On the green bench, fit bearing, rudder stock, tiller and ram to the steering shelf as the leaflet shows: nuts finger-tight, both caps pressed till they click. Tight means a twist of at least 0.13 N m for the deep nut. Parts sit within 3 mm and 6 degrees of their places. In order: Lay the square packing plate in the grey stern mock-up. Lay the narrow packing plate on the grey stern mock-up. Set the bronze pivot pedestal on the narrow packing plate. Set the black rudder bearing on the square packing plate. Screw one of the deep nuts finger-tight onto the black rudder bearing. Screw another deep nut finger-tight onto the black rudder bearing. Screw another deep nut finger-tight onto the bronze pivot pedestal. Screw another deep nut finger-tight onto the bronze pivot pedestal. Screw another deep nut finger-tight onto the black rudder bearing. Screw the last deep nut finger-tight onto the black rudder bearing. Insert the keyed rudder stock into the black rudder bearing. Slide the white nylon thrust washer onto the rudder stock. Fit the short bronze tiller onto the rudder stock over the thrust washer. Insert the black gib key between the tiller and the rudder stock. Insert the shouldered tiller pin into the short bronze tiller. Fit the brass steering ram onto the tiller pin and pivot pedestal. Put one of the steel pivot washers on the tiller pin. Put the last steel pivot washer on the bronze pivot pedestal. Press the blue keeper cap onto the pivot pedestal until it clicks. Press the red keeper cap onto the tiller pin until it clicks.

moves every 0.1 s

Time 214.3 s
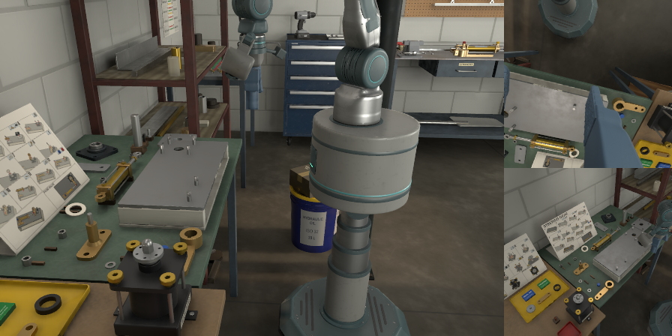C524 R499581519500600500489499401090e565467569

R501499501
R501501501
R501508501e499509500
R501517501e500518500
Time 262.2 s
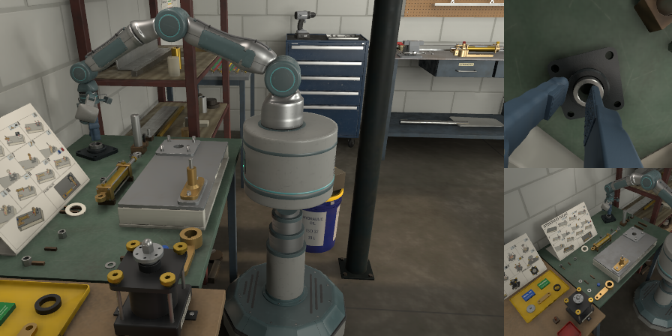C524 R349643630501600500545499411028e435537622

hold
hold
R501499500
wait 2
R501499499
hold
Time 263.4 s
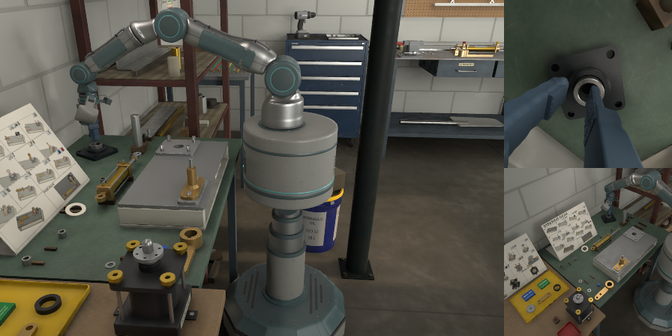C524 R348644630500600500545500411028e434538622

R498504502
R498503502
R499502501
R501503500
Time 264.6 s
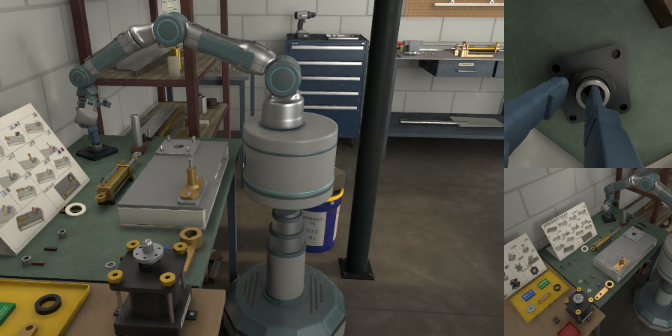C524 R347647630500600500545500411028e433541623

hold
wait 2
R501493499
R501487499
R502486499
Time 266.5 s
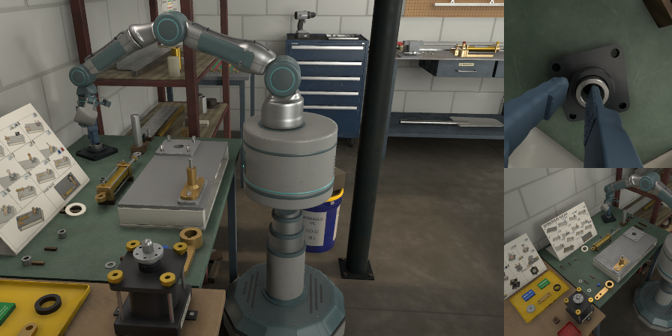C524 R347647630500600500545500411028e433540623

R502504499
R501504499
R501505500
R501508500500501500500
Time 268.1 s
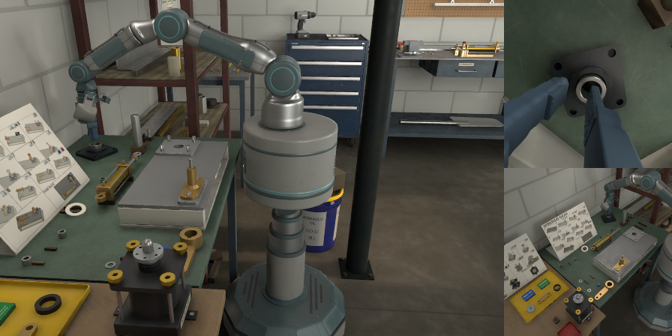C524 R347643630500600500545500411028e434538622

hold
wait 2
R501500500
R501502500
R501504500
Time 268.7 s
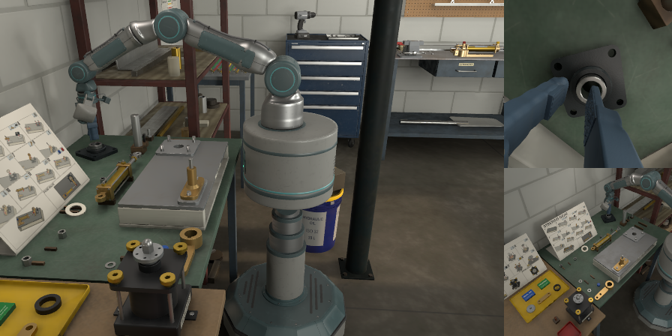C524 R347643630500600500545500411028e434538622

R502504500
R502504500
R501504500
R501504500
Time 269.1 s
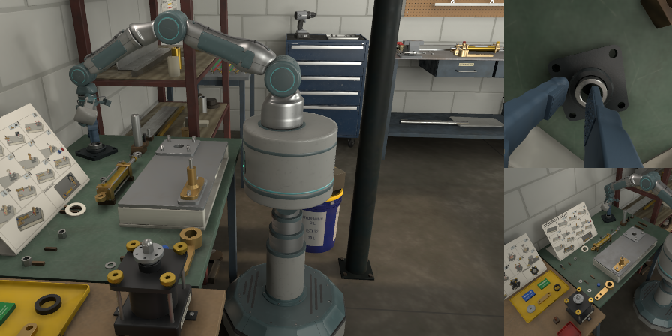C524 R347646630500600500545500411028e434540622

R501504500
R501504500
R501504500
R501505500
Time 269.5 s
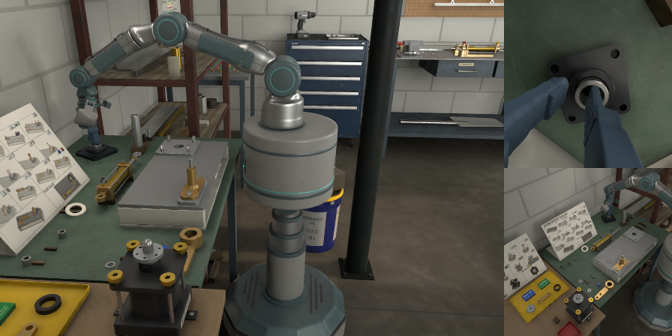C524 R347648630500600500545500411028e433541622

R501505500
R501504500
R501504500
R501505500
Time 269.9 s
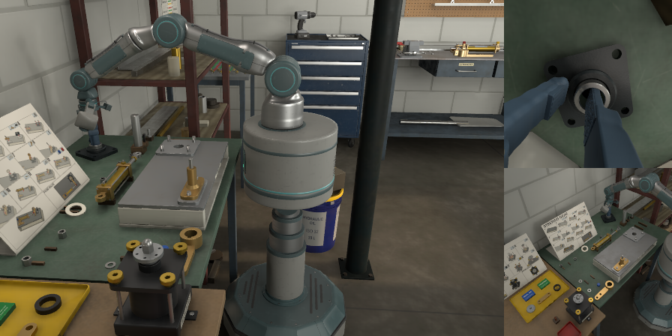C524 R347650630500600500545500411028e432542623

R501505500
R501505500
hold
hold
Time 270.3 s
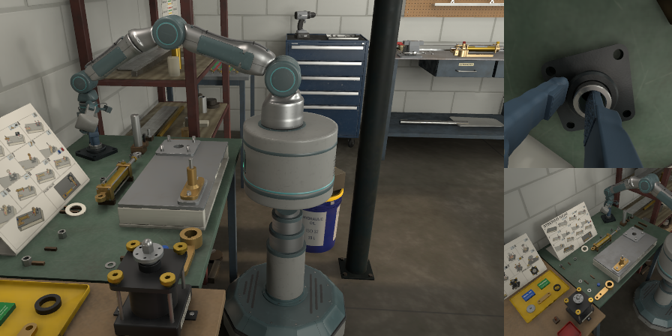C524 R347652630500600500545500411028e432543623

R501499500500500499500
hold
hold
hold
R501498500500500500472
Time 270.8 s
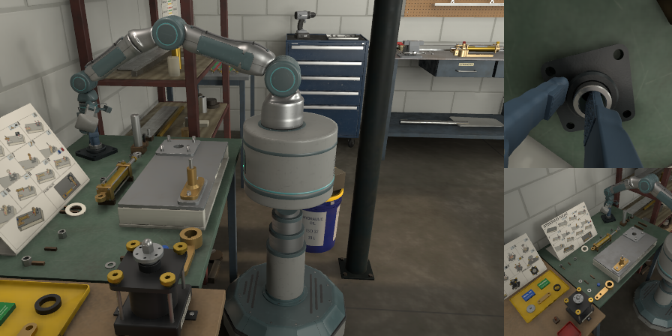C524 R347652630500600500545500411028e432544623

hold
hold
hold
hold
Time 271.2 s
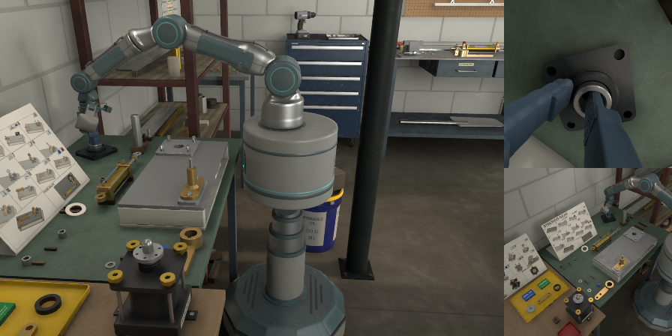C524 R347651630499600501545502410016e432543622

hold
hold
R501493500
R502484500500499499500
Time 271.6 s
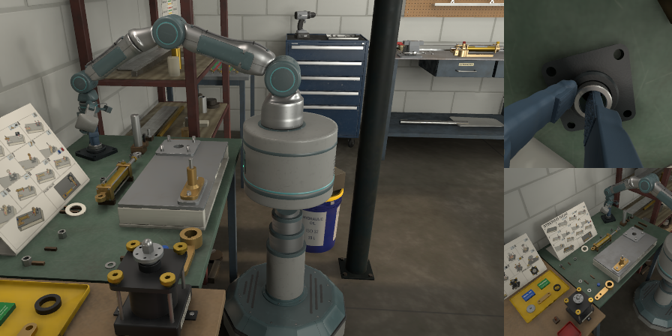C524 R347652630499600500545500411017e432543623

R507466498
R512448495500498500500
R515434494500497501500
R516434494500497500500
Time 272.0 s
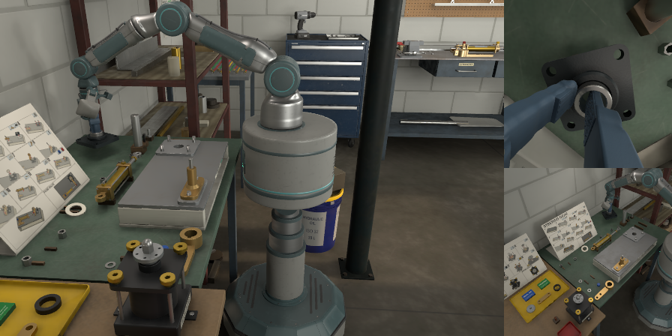C524 R351635628500600501548501412017e438530621

R517437493500497500500
R519443491499496500500
R526450485499492500500
R535459478500489500500
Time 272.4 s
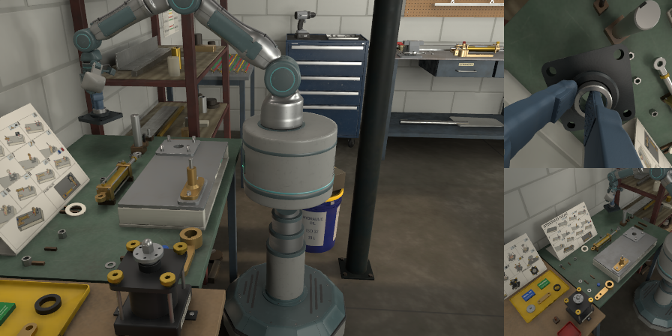C524 R360613624500600500554500416016e450513619

R542472471500486500500
R545484468500484500500
R548496470500485499500
R550501474500487499500
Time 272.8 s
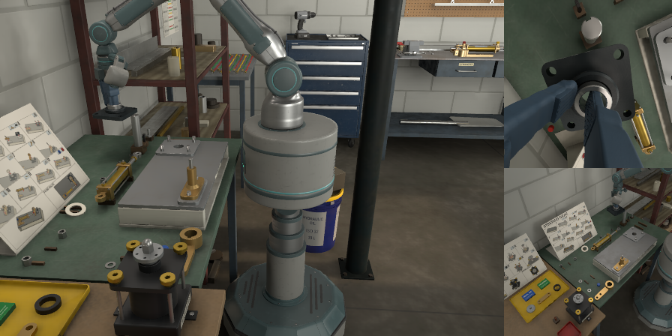C524 R379608611499600501571502430016e465499613

R551506480499490499500
R552509484499493499500
R553513489499496498500
R553515491500497498500
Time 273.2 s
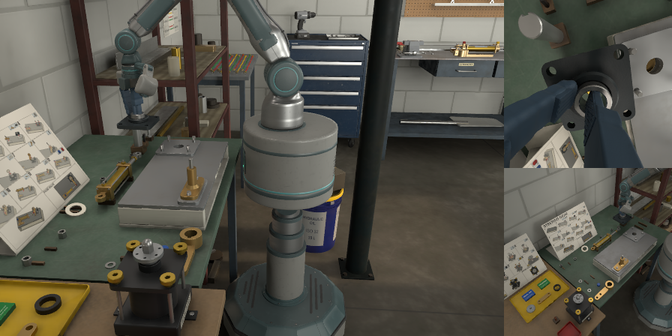C524 R401615603499600501579501439016e477491610

R552515492500498499500
R550514492500498499500
R541510494499498499500
R529506496
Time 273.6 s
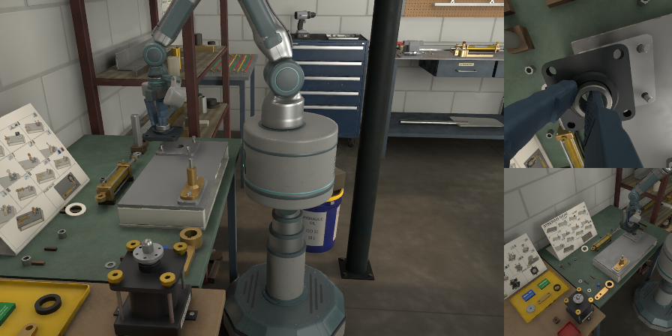C524 R422623600499600501581501442016e484487608

R515500499
R505496500500500499500
hold
hold
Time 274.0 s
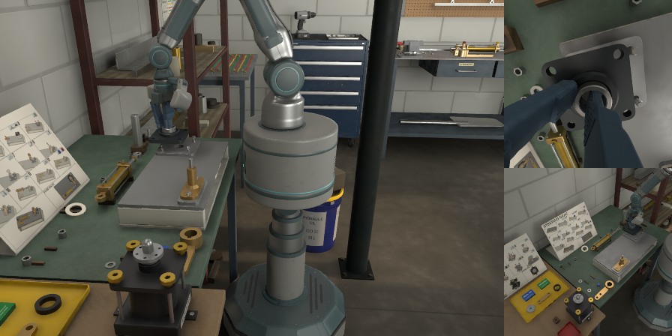C524 R425625599500600501581501442016e485486608

R510495499
R518496497499500499500
R520497496
R515497497
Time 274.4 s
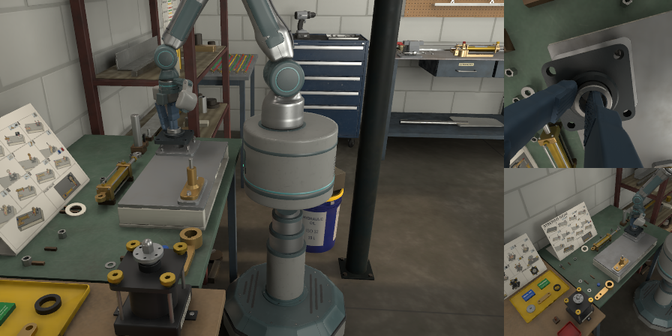C524 R430625598500600500581500442016e488485608

R508496499
R503495500
hold
hold
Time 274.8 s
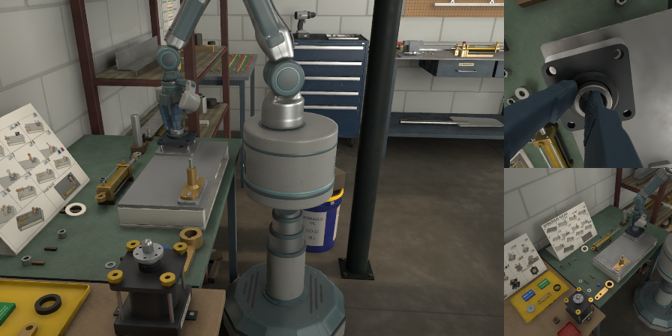C524 R432626597500600500581500442016e489485608

hold
R502497501500499499500
R502499501
R501500500
R501500500
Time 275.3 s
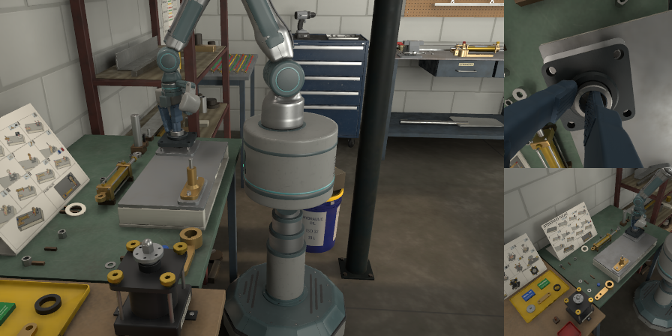C524 R432627597501600500582499443016e487486607

R501500501
R501499501499500500500
R501499500
R501499500
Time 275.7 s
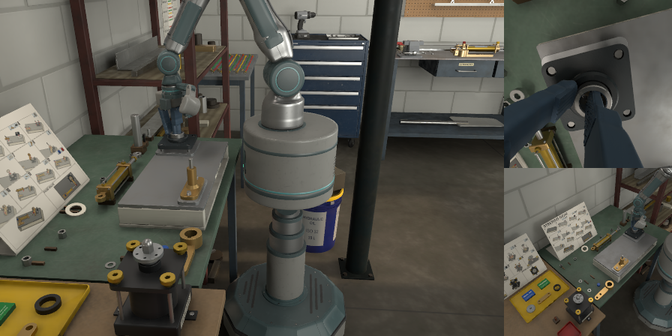C524 R432629597501600499582499443016e485487607

R501500501
R501500501
R501499500
R502499500
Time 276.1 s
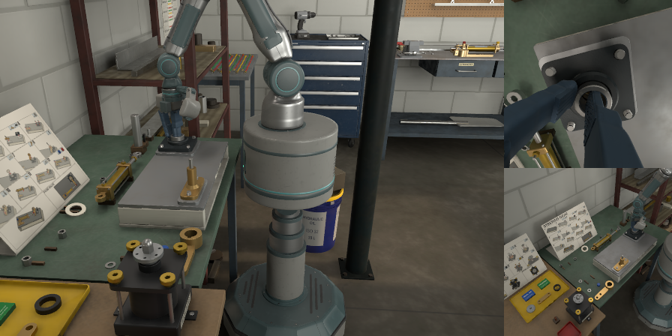C524 R432632597501600500582499442016e483488607

R502498500
hold
R501498501
hold
R501494500500500500500
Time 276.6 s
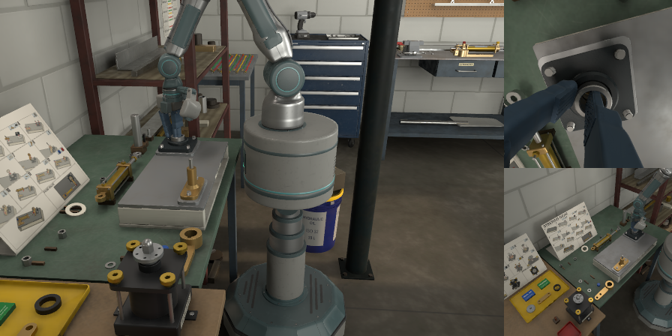C524 R432632597500600499582499443016e483488607

hold
R501495500
hold
hold
hold
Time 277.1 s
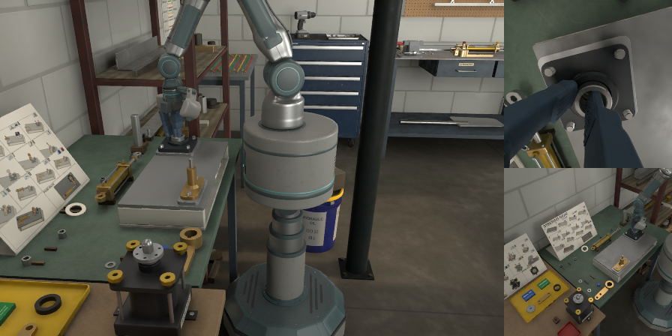C524 R432632597500600499582499442016e483488607

R501495500500500499510
R502499500
hold
hold
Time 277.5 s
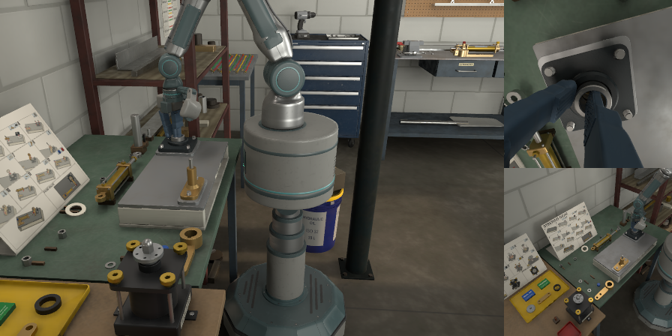C524 R432632597500600500582500442019e483488607

R502499500500500499500
hold
hold
hold
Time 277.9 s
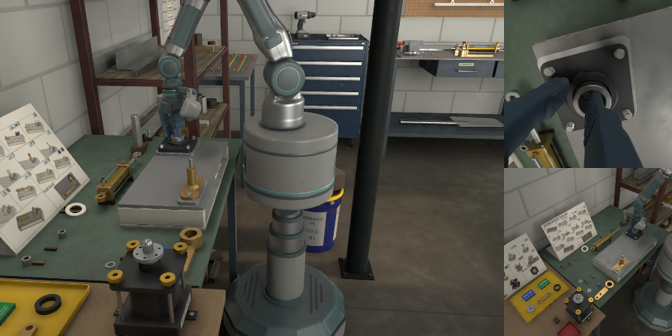C524 R432632597501600499582499442027e483488607

hold
R502499500500502500500
R503499499500506500500
R503499499500503500500
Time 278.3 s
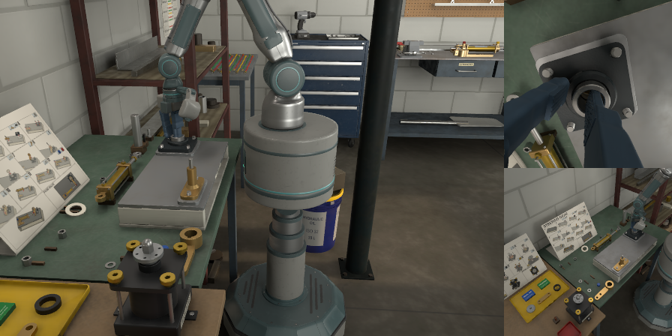C524 R433632597501600499579499439027e483488607

R502498500500495500500
R501498500500492500500
R501496501500498500500
R501494501
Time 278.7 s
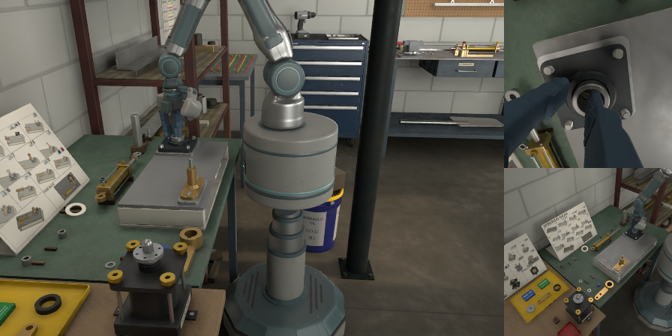C524 R433631597501600500582499443027e484487607

R501493501
R501493500
R501493500
R501493501
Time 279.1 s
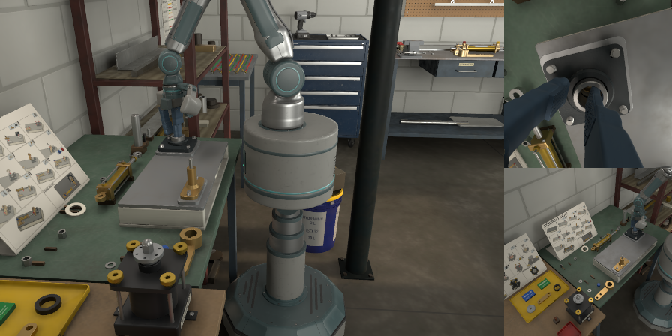C524 R433629597501600500582499443027e486486607

R501493501
R501493501
R501493500
R501494500
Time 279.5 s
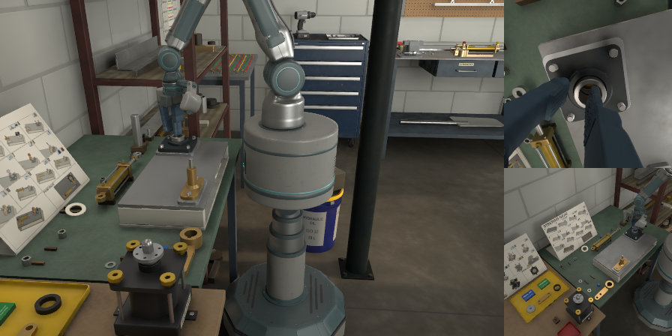C524 R433626597501600500582499443027e488485607

hold
hold
hold
R501494501
R498490502500498500500
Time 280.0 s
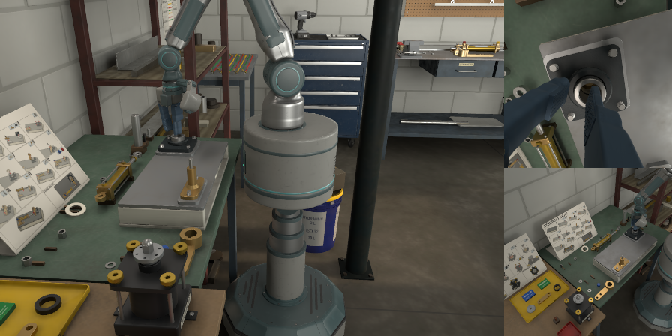C524 R433625597501600500582499443027e489485608

R483492508500489500500
R467496514500479500503
R456499518500472500500
R453500520500469500500
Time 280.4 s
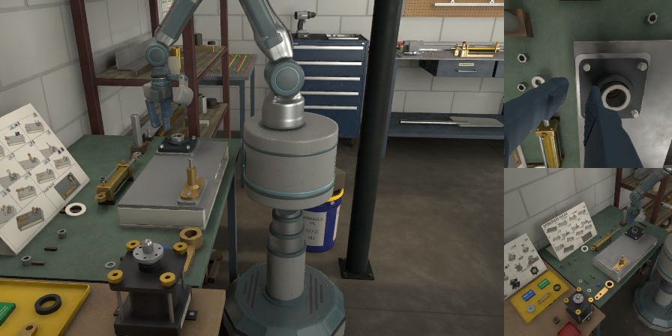C524 R420623602501600500595499468030e483488609

R453503521500469500500
R454509520500470501500
R461523517500474501500
R468535514500478501500
